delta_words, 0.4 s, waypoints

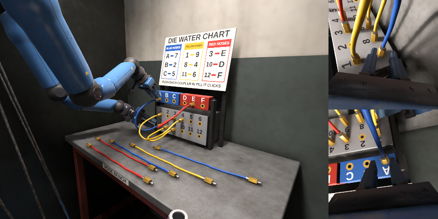R -49 142 974, 48 70 53, -74 0 67, 30. L -63 312 991, 90 42 -9, -38 87 33, 30. Base. Camera 384, 0 22 97, 100 -1 0

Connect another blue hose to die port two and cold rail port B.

R right 38 up 28 near 92 cw 14 L left 79 down 4 near 24 tipaway 3 ccw 11 tipleft 15
